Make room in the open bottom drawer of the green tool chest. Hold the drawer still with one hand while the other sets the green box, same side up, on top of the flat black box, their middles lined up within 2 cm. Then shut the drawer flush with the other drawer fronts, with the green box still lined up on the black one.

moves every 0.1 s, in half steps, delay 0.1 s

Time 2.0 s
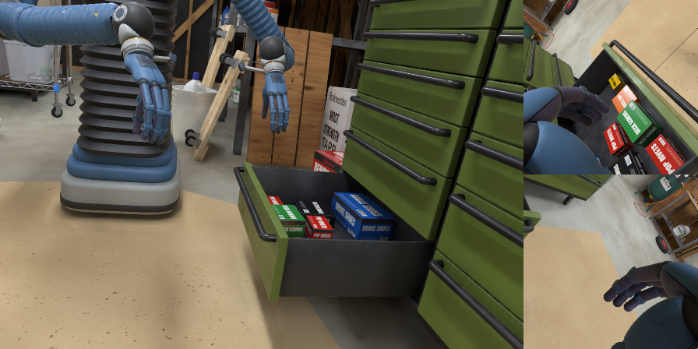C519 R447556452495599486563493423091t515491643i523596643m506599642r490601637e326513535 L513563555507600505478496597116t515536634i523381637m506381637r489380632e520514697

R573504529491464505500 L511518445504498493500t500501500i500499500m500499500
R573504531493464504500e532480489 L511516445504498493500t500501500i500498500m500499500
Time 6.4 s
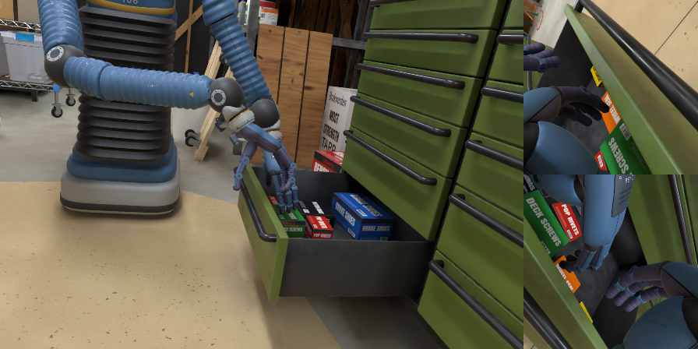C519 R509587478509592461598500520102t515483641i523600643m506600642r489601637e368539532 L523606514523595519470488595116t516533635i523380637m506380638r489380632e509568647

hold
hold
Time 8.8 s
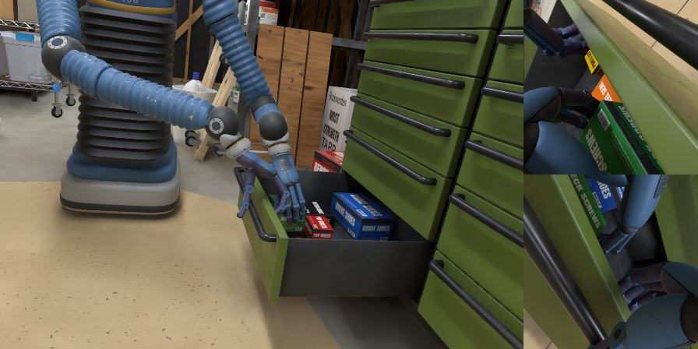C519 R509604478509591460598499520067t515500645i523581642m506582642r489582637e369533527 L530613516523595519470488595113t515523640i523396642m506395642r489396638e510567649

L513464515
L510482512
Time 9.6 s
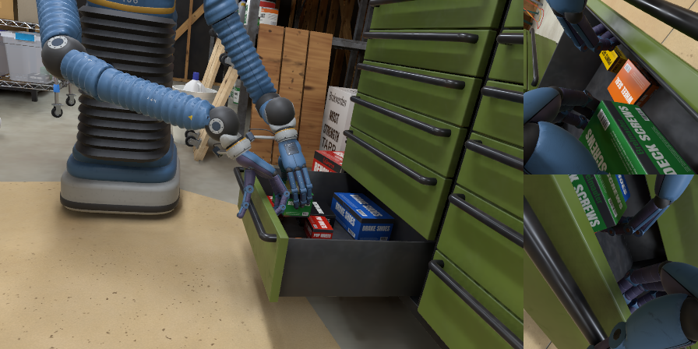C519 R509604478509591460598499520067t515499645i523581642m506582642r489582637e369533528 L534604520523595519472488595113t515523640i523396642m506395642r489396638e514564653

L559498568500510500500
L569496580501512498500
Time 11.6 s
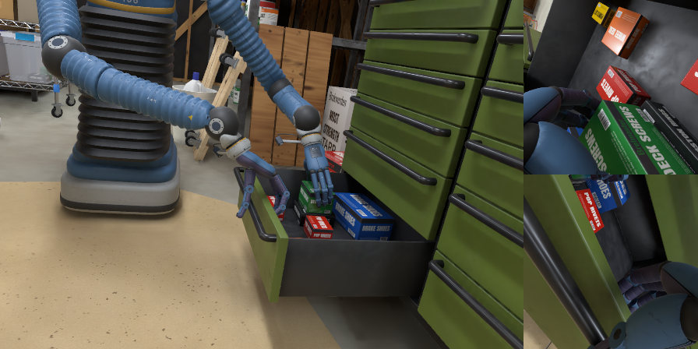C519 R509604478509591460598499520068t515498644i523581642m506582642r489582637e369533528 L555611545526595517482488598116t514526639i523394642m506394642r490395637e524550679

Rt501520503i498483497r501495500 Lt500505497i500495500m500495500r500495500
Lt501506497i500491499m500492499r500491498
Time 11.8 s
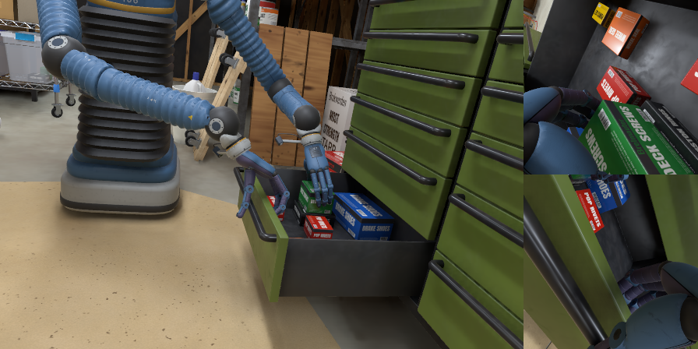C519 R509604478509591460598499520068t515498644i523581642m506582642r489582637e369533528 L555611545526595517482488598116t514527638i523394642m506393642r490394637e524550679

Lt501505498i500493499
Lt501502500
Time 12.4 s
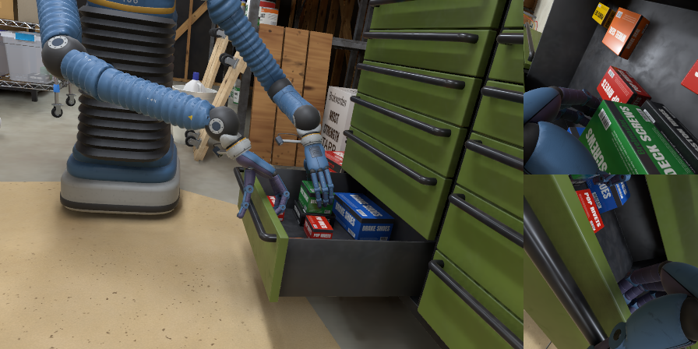C519 R509604478509591460598499520067t515500645i522581642m506582642r490582638e369533528 L555611545526595516482488598116t514531637i523385641m506386640r490385636e524550679

L499500498
Lt501502499
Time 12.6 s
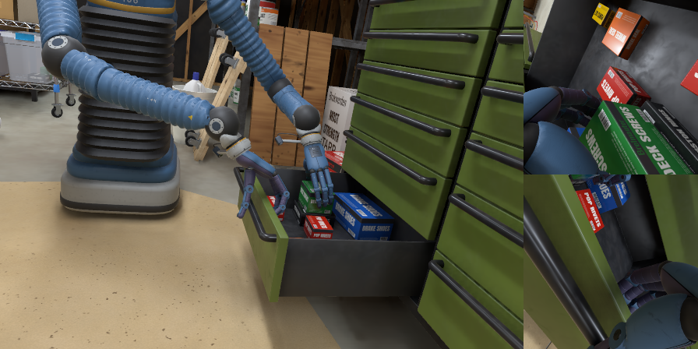C519 R509604478509591460598499520067t515500645i522581642m506582642r490582638e369533528 L555611545526595516482488598116t515532636i523385641m506386640r490385636e524550679

hold
Rt500513502i499487498m500492499 L500498500
R499502498t500504501i500495500m500497500r500499500 L498490499
Rt500500501i500501500m500501500r500501500e501486487 L498478499t500502499
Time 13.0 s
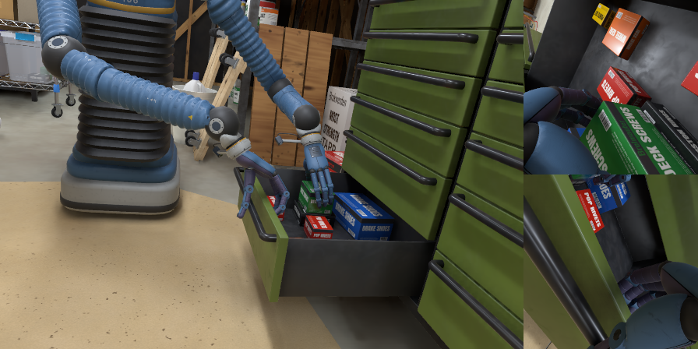C519 R509604478509591460598499520067t515500645i522581642m506582642r490582638e369533528 L555610545526595516482488598116t516532636i523385641m506386640r490385636e524550679

R499500498t500499501 L495470497
R497498497t500500499i500501500m500501500r500501500e499478482 L495466497
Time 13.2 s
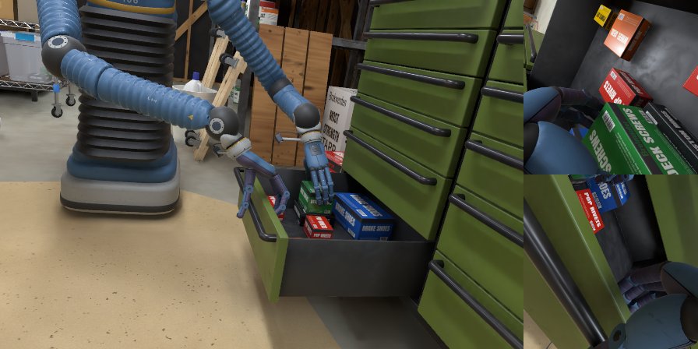C519 R510604478509591460598499520068t515499645i523582643m506582643r490582638e369532527 L555608545526595516482488598116t516532635i523385641m506386640r490385636e525549679

R499486498t500498497i500501500m500501500r500501500e497468474 L495466497
R498468499t500496498i500503500m500503500r500503500e490458465 L494464495t499501500
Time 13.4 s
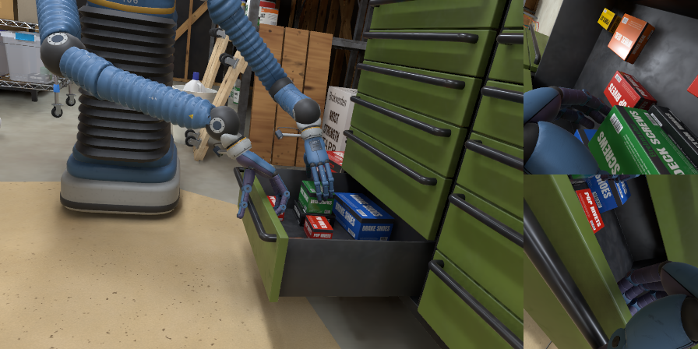C519 R509604478508591460598500520070t515499646i522583643m506583643r490583638e369531525 L554605544526595516482488598116t516532635i523385641m506386640r490385636e526548679

R492444500502502501500t501495499i500509499m500509499r500509500e477462463 L490466495500498500500t499500501
R479424500502504501500t500488499i500514499m500514499r500515500e462470461 L487466491498496501500t499499501
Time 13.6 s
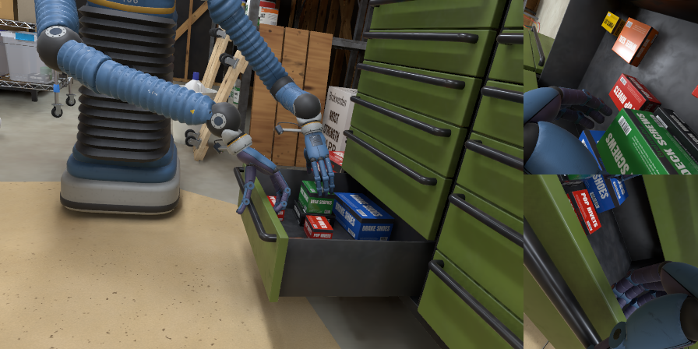C519 R509602478508591460598500520072t515497644i523584643m506584643r490584638e368527522 L554602544526595516482488598116t516533635i523385641m506386640r490385636e527547679

R452430507506508498500t500484497i500514499m500514499r500514500e434494465 L474462481498492501500t500498501
R422450510510514497500t499486497i500508500m500508500e405520475 L460456468496486501500t500498501
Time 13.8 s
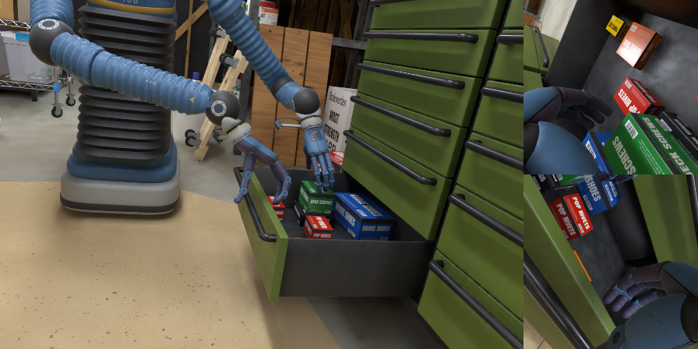C519 R507593478507591460598500518085t515492644i523592642m506592642r490592638e364523518 L553597543526595516481489598116t515533636i523385641m506386640r490385636e527547678

R403468511512518499500t500493498 L443454454495480504500t500498501
R398474515512520499500t500499499 L432452445493474504500
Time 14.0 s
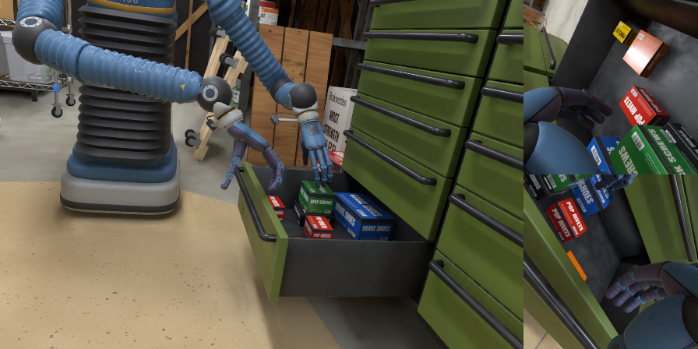C519 R499587479506592462599499514103t515482642i523600642m506600642r490600638e354525515 L548592540525596516477490597116t515532636i523385641m506386640r490385635e526550675

R398474513512520499500 L424454437493472504500
R396478513512520499500t500502500 L419462436493470504500
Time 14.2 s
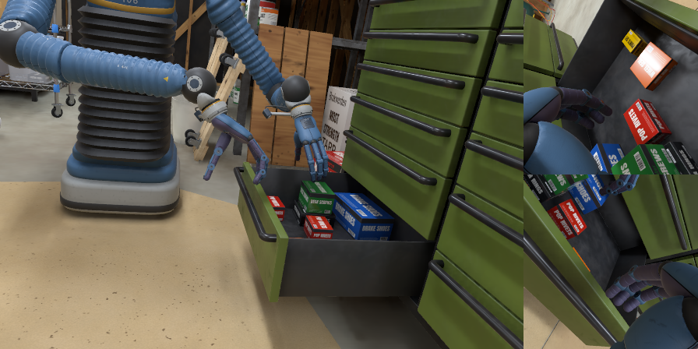C519 R489584481505594466600497506105t515480641i523600642m506600642r490601638e343528514 L541587535521596515468492594116t515531637i523385641m506386640r490385635e522555668

R398478513512518499500t500502500 L418476432493468504500
R396478513512518499500e402508499 L416486431493468504500
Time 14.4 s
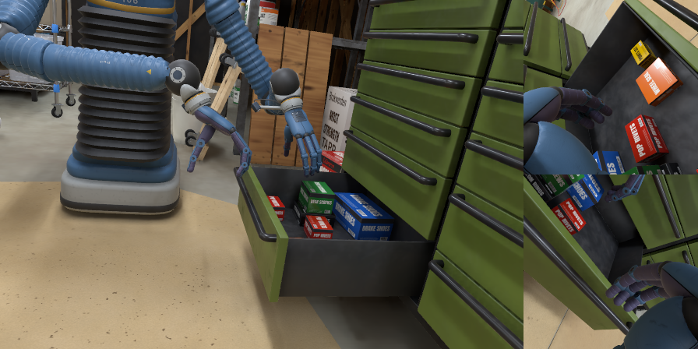C519 R478581483503595469600496499104t515481641i523600642m506600642r490601638e332531513 L533583528518597515458494590116t515530637i523385641m506386640r490385635e517561659

R396478513513520501500e402504501 L415494429493468504500
R398476513512520499500e404504505 L416500431490466503500
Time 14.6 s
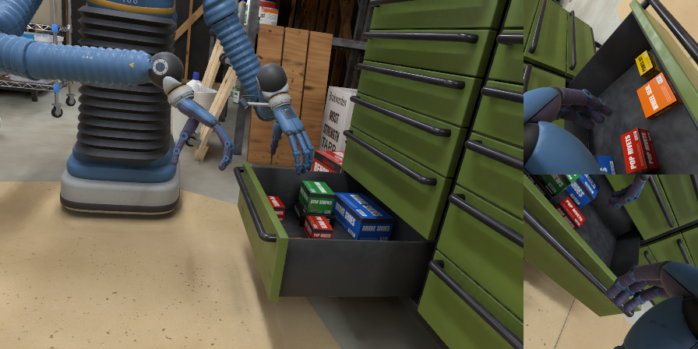C519 R467579485502596473600496492102t515483641i523600642m506600642r490601638e322532513 L524581521515598514447496585116t515530637i523385641m506386640r490385635e510567649

R398480515514520498500 L416504431490466503500
R396480513512518499500 L416502431491468505500
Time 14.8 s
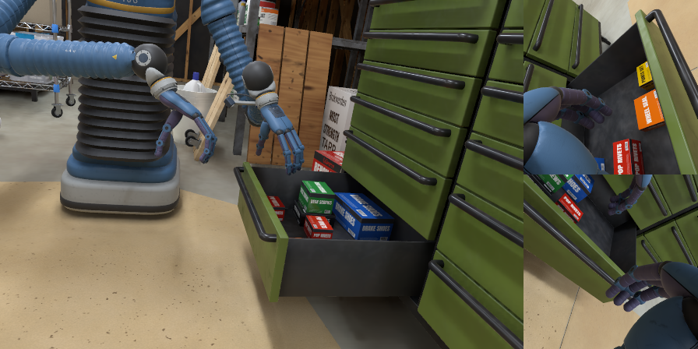C519 R456576486501597477599495485102t515483641i523600642m506600642r490601638e311533514 L515581513511599512437498577116t515530637i523385641m506386640r490385635e502571640

R395476511512518499500 L415500429491468505500
R396476513513520501500 L416502431491466505500
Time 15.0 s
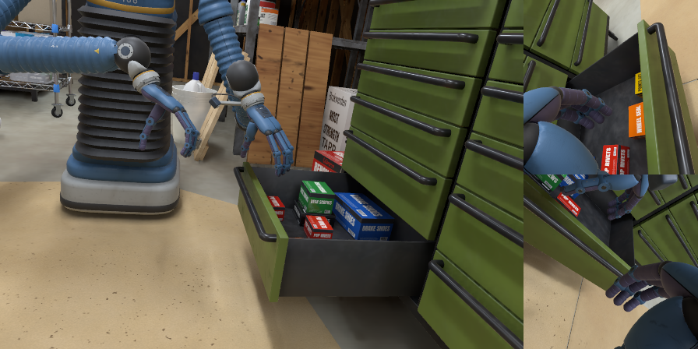C519 R445573488500598481597495478102t515483641i523600642m506600642r490601638e301534516 L506581506508599510428499569116t515530637i523385641m506386640r490385635e493575630

R398478513513520501500e407492518 L414502431493466504500e418514417
R398478513512518499500e406486521 L416502431493468504500e421508421
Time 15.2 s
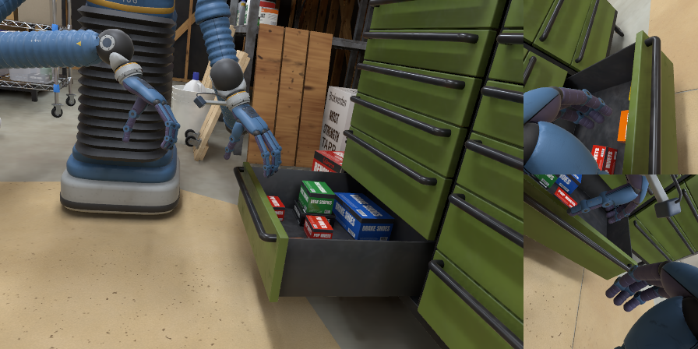C519 R434571490500599485596496471102t515483641i523600642m506600642r490601638e291534518 L497581498505600507420500560116t515530637i523385641m506386640r490385635e484578621

R398478513512518499500e405486525 L416510431490468503500e417504428
R398478513512520499500e406484529 L421524435490468503500e418502440
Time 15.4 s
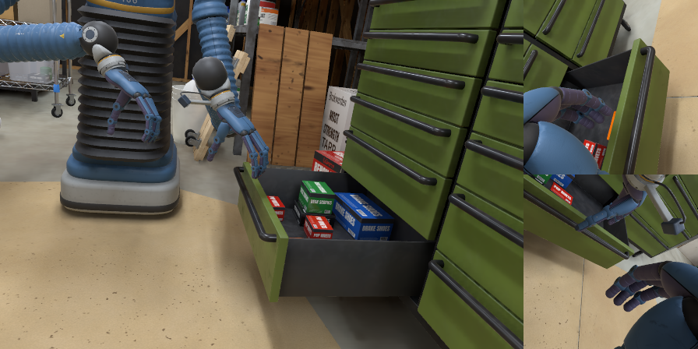C519 R426568491499599488594496466102t515483641i523600642m506600642r490601638e281533520 L490581493503600506414500552116t515530637i523385641m506386640r490385635e475578612

R401476512512518499500 L443554452494476502500
R408480512512516499500 L466586470497486503500
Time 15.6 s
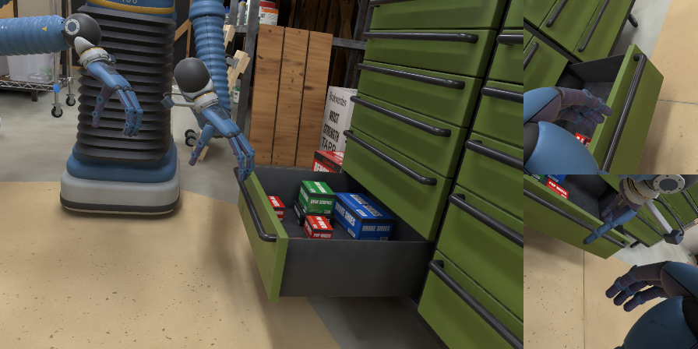C519 R415566493500600492591497459102t515483641i523600642m506600642r490601638e271531523 L481582485501600502409500541116t515530637i523385641m506386640r490385635e466579605

R432488509509512502500 L490604486e485512521
R457492504506508500500 L501600496498498501500e532504526
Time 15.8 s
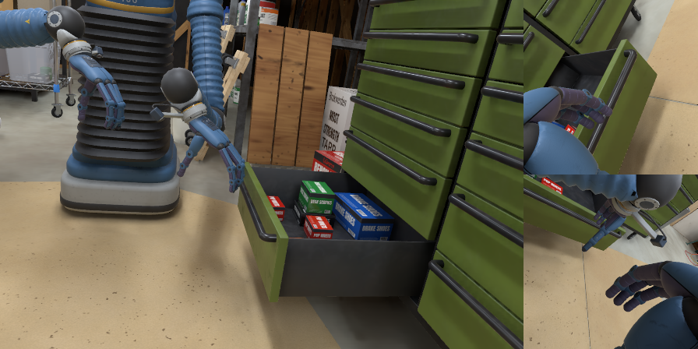C519 R402563495500600497588498452102t515483641i523600642m506600642r490601638e262529527 L475591480500600501406500533116t515530637i523385641m506386640r490385635e461579604

R482496501 L506578500e560494522
L504550501e556490515
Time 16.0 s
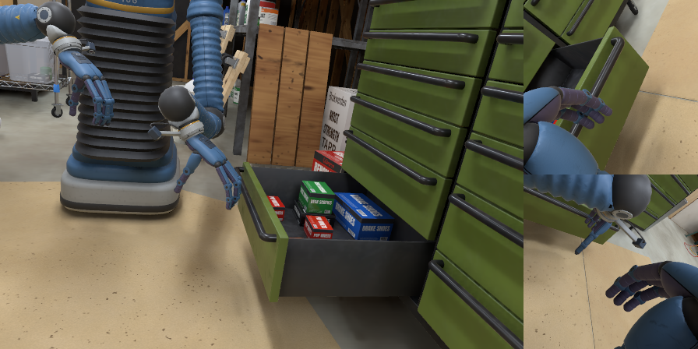C519 R397562495500600499586499449102t515483641i523600642m506600642r490601638e257529529 L475602480500600501405500532116t515530637i523385641m506386640r490385635e463580606

R502502499501500502500 L502524501e533494507
L501512502
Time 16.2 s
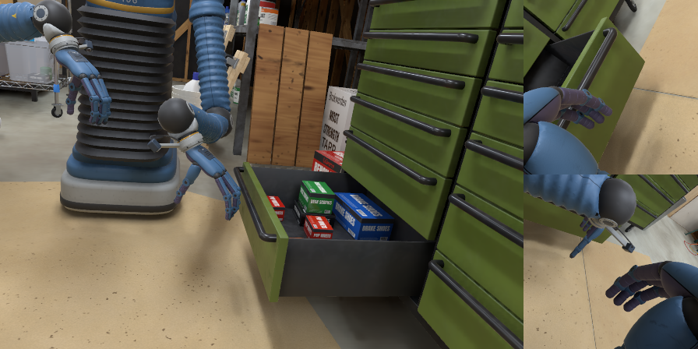C519 R396561496501600500586499449102t515483641i523600642m506600642r490601638e257528529 L475607479500600500405500532116t515530637i523385641m506386640r490385635e469579607

hold
R499500498
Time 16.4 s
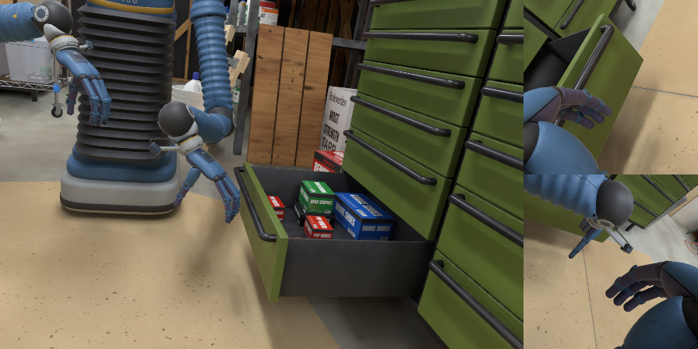C519 R396562496500600500586500449102t515483641i523600642m506600642r490601638e257528529 L475609480500600500405500532116t515530637i523385641m506386640r490385635e470579608

hold
L500504500
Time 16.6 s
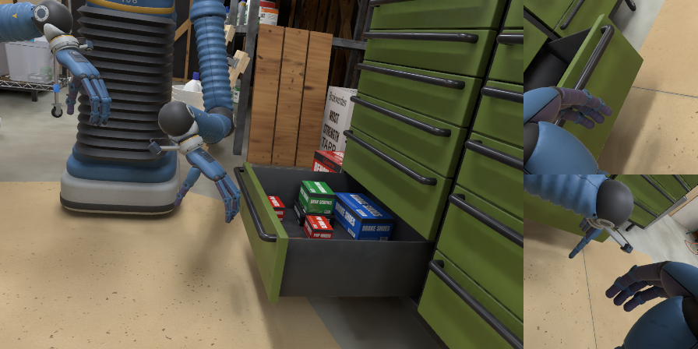C519 R396561496500600500586500449102t515483641i523600642m506600642r490601638e257528529 L475608480500600500405500532116t515530637i523385641m506386640r490385635e470579608

R502502499
L502506499
R502502499
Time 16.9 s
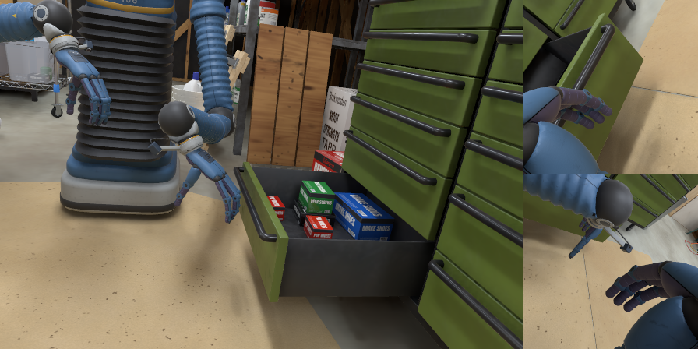C519 R396561496500600500586500449102t515483641i523600642m506600642r490601638e257528529 L475609480500600500405500532116t515530637i523385641m506386640r490385635e470579608

hold
L500502500
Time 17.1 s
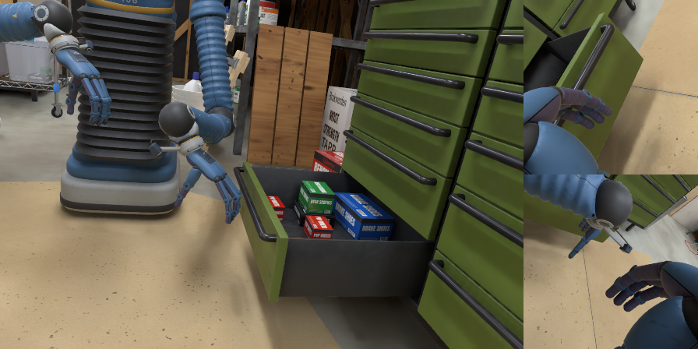C519 R396561496500600500586500449102t515483641i523600642m506600642r490601638e257528529 L475609480500600500405500532116t515530637i523385641m506386640r490385635e471579608

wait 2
L511502501
L522502504
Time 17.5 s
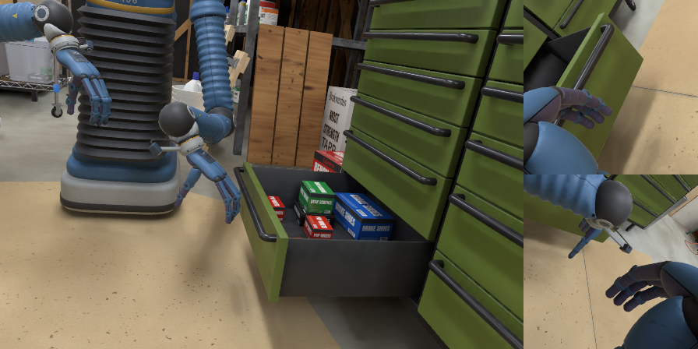C519 R396561496500600500586500449102t515483641i523600642m506600642r490601638e257528529 L475609480500600500405500532116t515530637i523385641m506386640r490385635e470579608

R502502499 L537504506
L548504507
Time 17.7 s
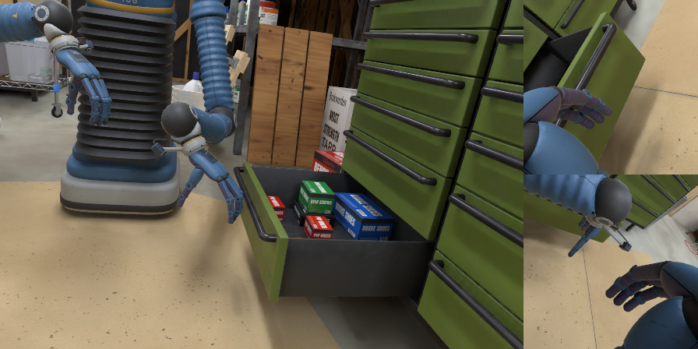C519 R396561496500600500586500449102t515483641i523600642m506600642r490601638e257528529 L478609480500600500405500532116t515530637i523385641m506386640r490385635e472579609

L563504511e538492518
L581504514r498495499
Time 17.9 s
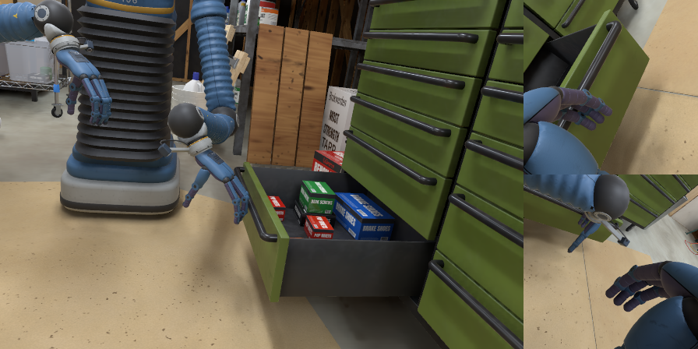C519 R396561496500600500586500449102t515483641i523600642m506600642r490601638e257528529 L482609481500600500405500532116t515530637i523385641m506386640r491389637e474578610

L599502517r497494498
L607502519r497493498
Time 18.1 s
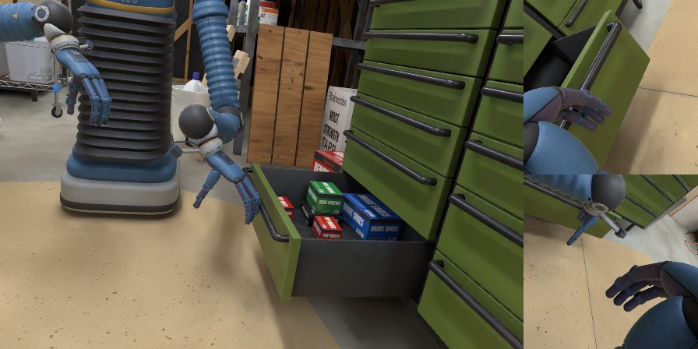C519 R396561496500600500586500449102t515483641i523600642m506600642r490601638e257528529 L490609483501600500405501532116t515530637i523385641m506386640r491389637e478577612

L612502522r497492498e558486529
L612502522r497492498e560484528
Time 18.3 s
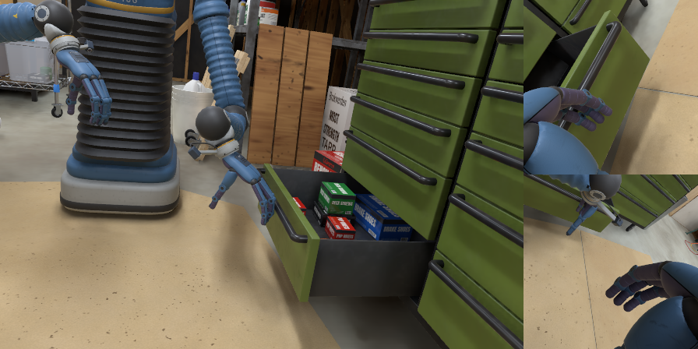C519 R396561496500600500586500449102t515483641i523600642m506600642r490601638e257528529 L500609485500600500405500532116t515530637i523385641m506386640r490389637e483576614

L612502522r497492498e558482527
L610502522e553480526
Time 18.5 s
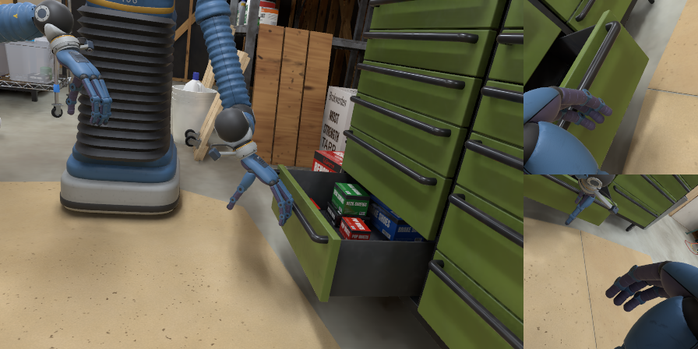C519 R396561496500600500586500449102t515483641i523600642m506600642r490601638e257528529 L511609487500600500405500532116t515530637i523385641m506386640r490387637e489575617

L612500522r498494498e551480525
L612500522r498495498e550480523
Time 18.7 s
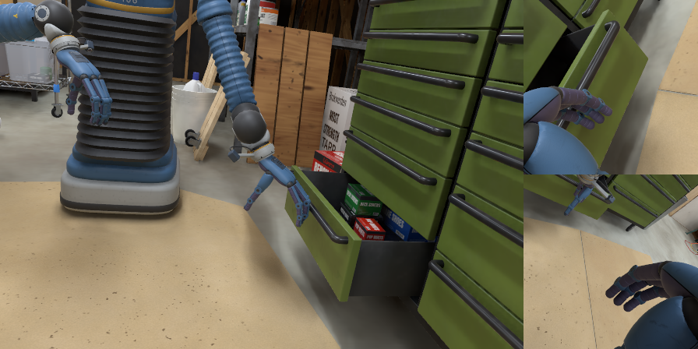C519 R396561496500600500586500449102t515483641i523600642m506600642r490601638e257528529 L523609489500600500405500533116t515530637i523385641m506386640r490384636e495573619

L610500522e550478521
L608500521e547476520
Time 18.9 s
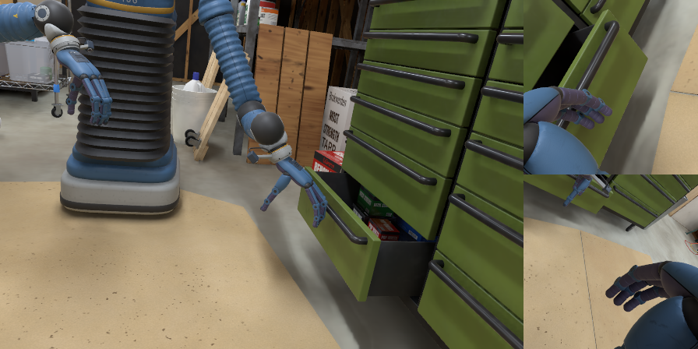C519 R396561496500600500586500449102t515483641i523600642m506600642r490601638e257528529 L534609492500600500405500533116t515530637i523385641m506386640r490385636e500571621

L599500517
L586500517r498496498
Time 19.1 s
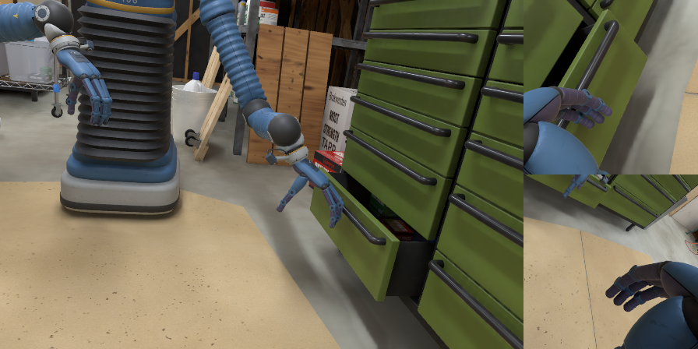C519 R396561496500600500586500449102t515483641i523600642m506600642r490601638e257528529 L542609493500600500405500533116t515530637i523385641m506386640r490384636e505568623

L564500513r498497498
L548500509
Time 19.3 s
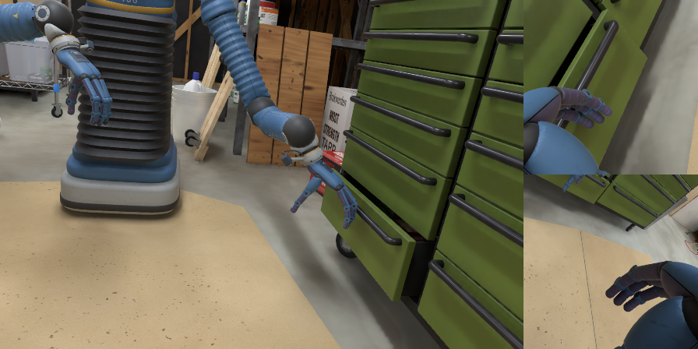C519 R396561496500600500586500449102t515483641i523600642m506600642r490601638e257528529 L554609496499600500405499533116t515530637i523385641m506386640r489383635e508566624

L539500505r498498499
L535500507r499498499
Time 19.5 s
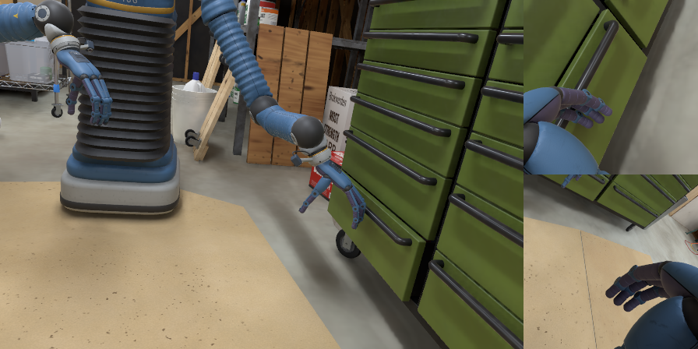C519 R396561496500600500586500449102t515483641i523600642m506600642r490601638e257528529 L559609497499600500405499533116t515530637i523385641m506386640r489383635e510565624

L531500506
L524500504r499498500
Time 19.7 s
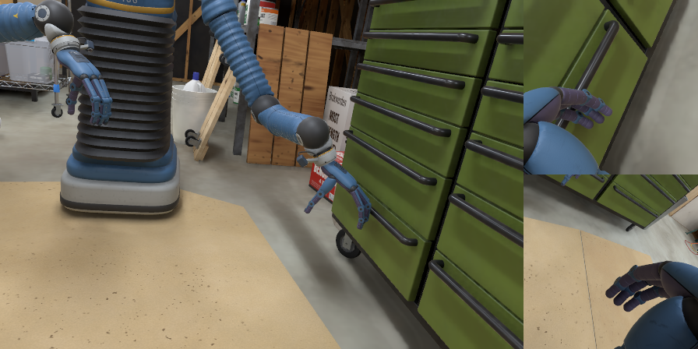C519 R396561496500600500586500449102t515483641i523600642m506600642r490601638e257528529 L562609497500600500405500532116t515530637i523385641m506386640r489384635e511564625

L520502503
Lr496490498
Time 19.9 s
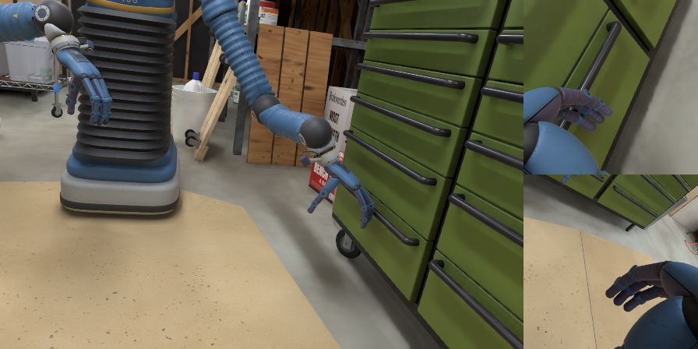C519 R396561496500600500586500449102t515483641i523600642m506600642r490601638e257528529 L564609497501600500405501533116t515530637i523385641m506386640r491391637e511564625

L511504501r496487497
R499502498 Lr495486496
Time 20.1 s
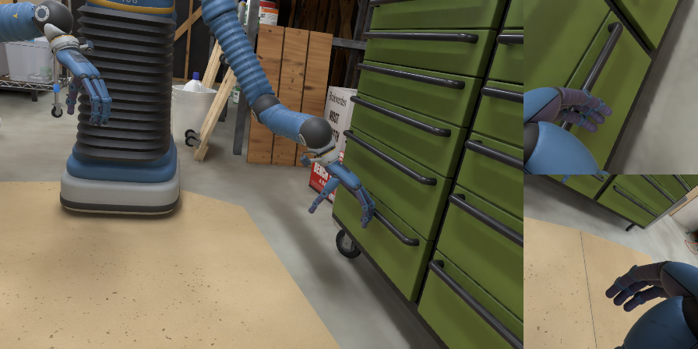C519 R396561496500600500586500449102t515483641i523600642m506600642r490601638e257528529 L564609497502600500405502533116t515530637i523385641m507387641r492393638e512564625

Lm499498500r494485495
L502502501r494484495
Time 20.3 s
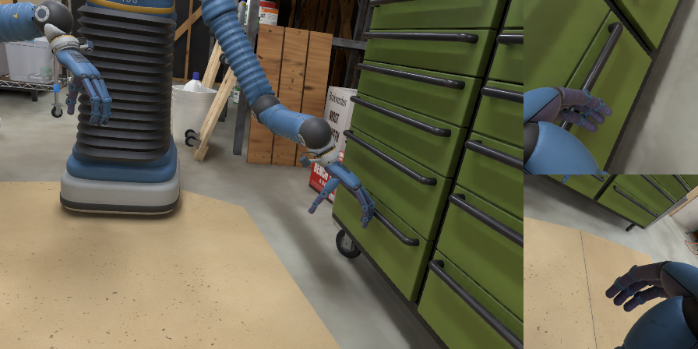C519 R396561496500600500586500449102t515483641i523600642m506600642r490601638e257528529 L564609497502600500405502533116t515530637i523385641m507387641r492392638e511564625

R500502500 L489502497r494482494
L464500492r493483494e492506500
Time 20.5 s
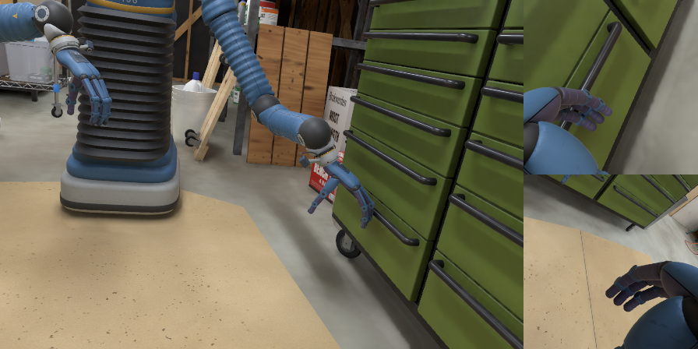C519 R396561496500600500586500449102t515483641i523600642m506600642r490601638e257528529 L564609498502600500405502533116t515530637i523385641m506385641r491390637e511564625

L433492486m500501500e480512497
L412480482r500500499e473516493
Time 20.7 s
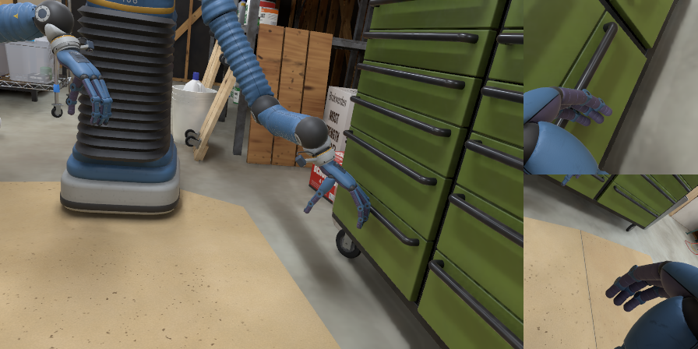C519 R397561496500600500586500449102t515483641i523600642m506600642r490601638e257528529 L559609497501600500405501532116t515530637i523385641m506385641r485375632e511565625

R499502498 L407462479r504509503e472516489
L413444481r505511504e479510485
